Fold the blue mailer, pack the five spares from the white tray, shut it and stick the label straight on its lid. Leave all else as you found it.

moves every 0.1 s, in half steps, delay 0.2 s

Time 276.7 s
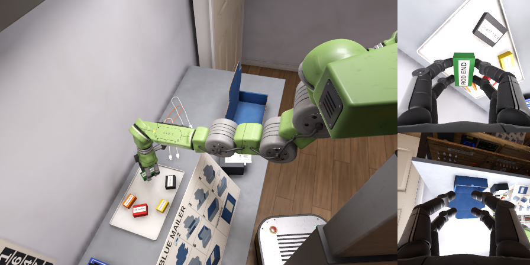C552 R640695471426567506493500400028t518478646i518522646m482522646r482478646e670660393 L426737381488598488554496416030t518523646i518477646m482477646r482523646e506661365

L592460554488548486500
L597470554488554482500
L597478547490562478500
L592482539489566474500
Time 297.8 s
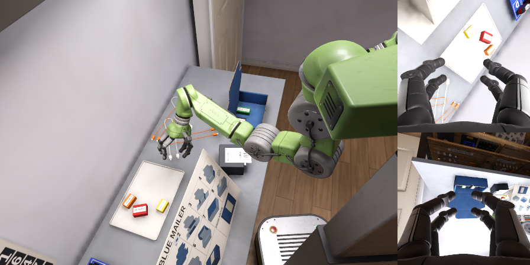C552 R640696471426567506492500400028t518478646i518522646m482522646r482478646e670660392 L451714386466588468419455463069t518543646i518458646m482458646r482543646e535671364

L403528446537478511500
L404530444537476511500
L404530444537476509500
L407530443537478509500
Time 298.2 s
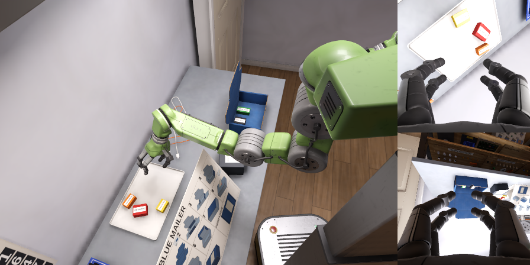C552 R640696471426567506492500400028t518478646i518522646m482522646r482478646e670660392 L430720375464592485430463440069t518543646i518458646m482458646r482543646e523670360

L410528445536478508500
L415528449533478505500
L425524456528482505500
L442518463522486505500
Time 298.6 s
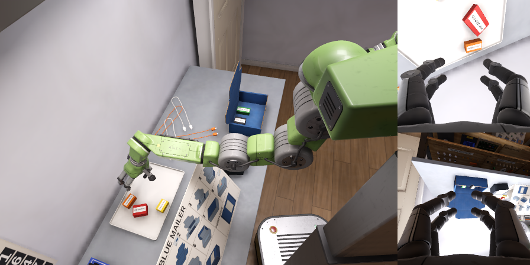C552 R640696471426567506492500400028t518478646i518522646m482522646r482478646e670660393 L410727365462592502443478421069t518543646i518458646m482458646r482543646e509666353

L468510478514492504500
hold
L502498496
hold
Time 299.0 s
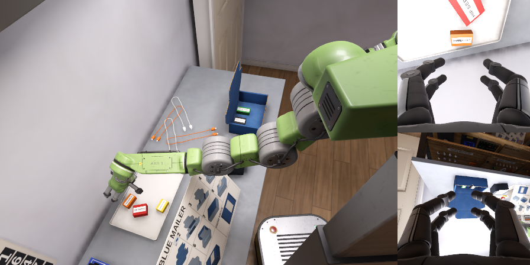C552 R640695471426567506493500400028t518478646i518522646m482522646r482478646e670660393 L399731359460591511450488414069t518543646i518458646m482458646r482543646e501662350

L502502496500500500500t500501500i500498500m500498500r500501500
L502526496
L500550494499500497500m500499500
L501562492
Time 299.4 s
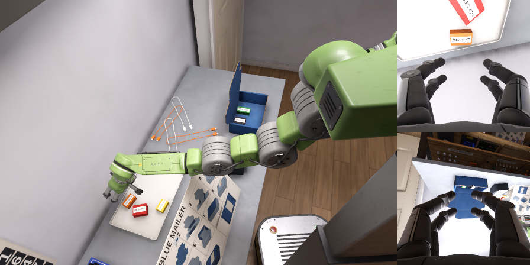C552 R640696471426567506492500400028t518478646i518522646m482522646r482478646e670660393 L399731359459591511450488414070t518543646i518457646m482457646r482543646e501662350

L499556491498500499500
L502548494498498499500
L503538497
L504536500500500500500
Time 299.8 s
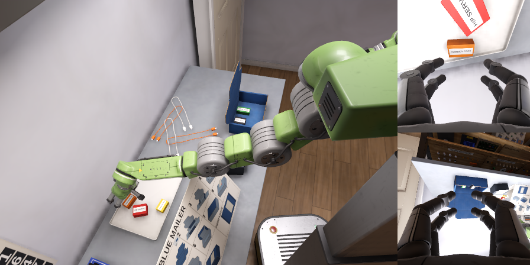C552 R640696471426567506493500400028t518478646i518522646m482522646r482478646e670660393 L399744358461592510450488414072t518544646i518456646m482456646r482543646e496662349

L503532497
L502518496
hold
hold
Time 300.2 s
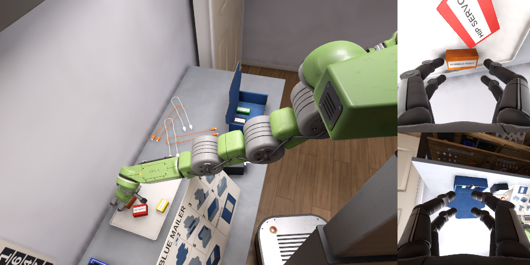C552 R640696471426567506493500400028t518478646i518522646m482522646r482478646e670660393 L399752358462592510450488414072t518544646i518456646m482456646r482543646e492660350

hold
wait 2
L504496500i500500501
hold
hold
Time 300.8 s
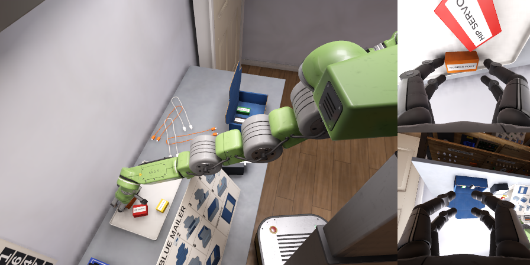C552 R640696471426567506493500400028t518478646i518522646m482522646r482478646e670660393 L399752358461592510450488414072t518544646i518456646m482456646r482543646e493660350

hold
Lt500494500i500505499m500506500r500494500
Lt500489500i500511499m500511500r500488500
Lt500488500i500512499m500512500r500488500
Lt500489500i500512500m500511500r500489500
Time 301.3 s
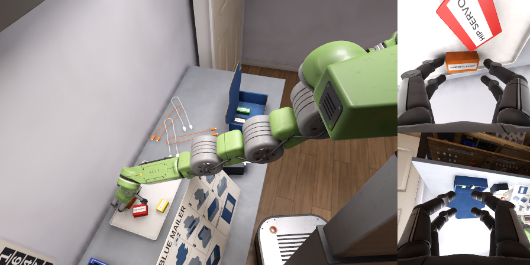C552 R640696471426567506493500400028t518478646i518522646m482522646r482478646e670660393 L399752358461592510450488414067t518541646i518458647m482459646r482541646e493660350

Lt500497500i500505500m500505500r500495500
Lt500491498i500515497m500512497r500488497
Lt500484496i500524494m500520494r500481494
Lt500483495i500526493m500520494r500481494
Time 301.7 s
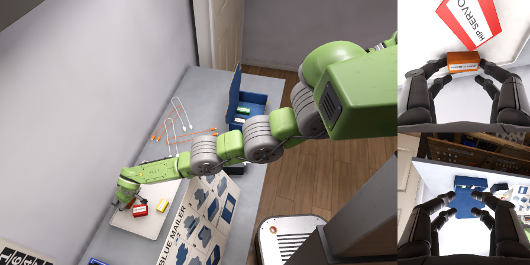C552 R640696471426567506493500400028t518478646i518522646m482522646r482478646e670660393 L399752358461592510450488414053t518534647i518465647m482470646r482530646e493660350

L503486499t500479494i500529492m500517495r500483495
L504466500i500529492m500509498r500491498
L508444506497502501500t500481495i500527493m500502500r500498500
L516426513496502500500t500484496i500524494m500495502r500504502
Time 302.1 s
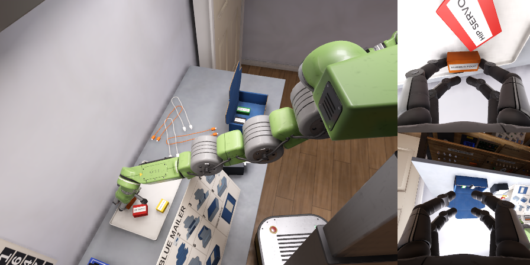C552 R640696471426567506493500400028t518478646i518522646m482522646r482478646e670660393 L399750358461592510450488414050t518532646i518466646m482491640r482509640e495662350

L518434514496502500500t500487497i500520496m500492503r500508503
L510464506t500489498i500517497m500490503r500509503
Li500516498m500492503r500508503
Li500517497m500496501
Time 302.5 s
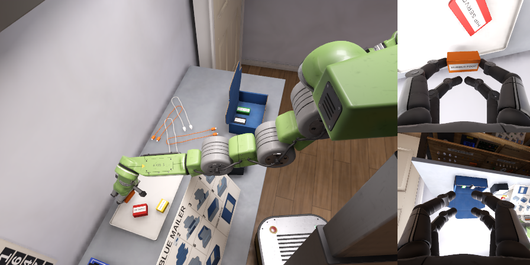C552 R640696471426567506492500400028t518478646i518522646m482522646r482478646e670660393 L402737360461592508449485415051t518532646i518465646m482487642r482512642e502664351

Lt500487498i500520496m500501500r500499500
Lt500486497i500522495m500504498r500496498
L508494501498502499500m500505498r500495498
L531478515491506496500i500521495m500502499r500498499
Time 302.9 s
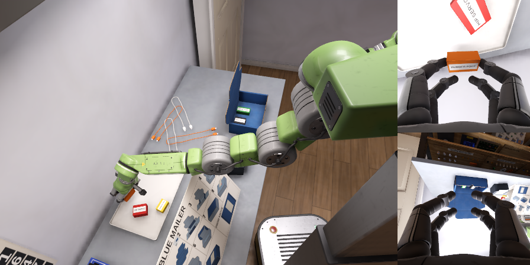C552 R640695471426567506493500400028t518478646i518522646m482522646r482478646e670660393 L402737360461592508449485415051t518532647i518465647m482483644r482517644e502664351

L557460530481512494500t500487497i500520496m500499501r500501501
L575450543473518491500t500488497i500518496m500497501r500503501
L586448549470522489500m500496501r500503501
L589450551470524489500t500489498i500517497m500497501r500503501e556510532
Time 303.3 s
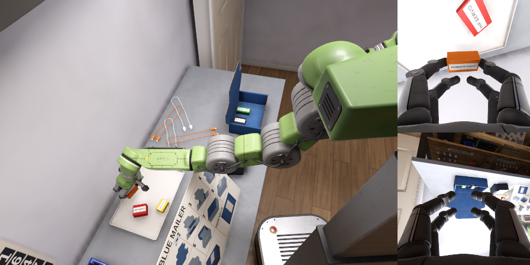C552 R640696471426567506492500400028t518478646i518522646m482522646r482478646e670660393 L409732365464593501443479420051t518532647i518465647m482485643r482514643e510666355

L590454549470526489500e553512529
L592458549470528488500t500488497i500519496m500501500r500499500
L594462550470526488500t500487497m500502499
L596466549470526489500
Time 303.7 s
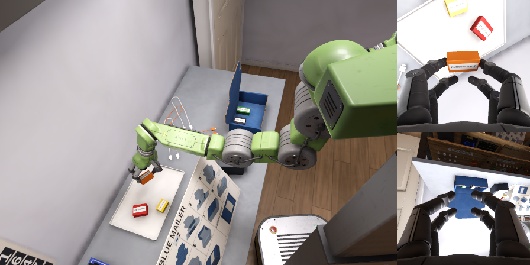C552 R640696471426567506492500400028t518478646i518522646m482522646r482478646e670660393 L428722375469594486428467438051t518532647i518465647m482482644r482517644e523668361

L598468550470526489500
L599472548472524488500
L601476549474522489500t500488498m500499501r500501500
L602482547475518492500
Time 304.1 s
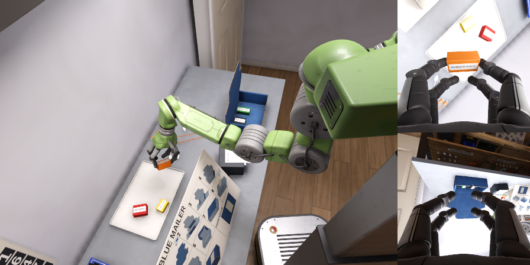C552 R640696471426567506493500400028t518478646i518522646m482522646r482478646e670660392 L449715386471592472416462461051t518532647i518465647m482484643r482516644e534668365

L602486545477516493500
L603492543481512494500t500489497i500517496m500499500
L605498544484510497500r500501500
L606506542487504501500t500490498i500516497r500502501
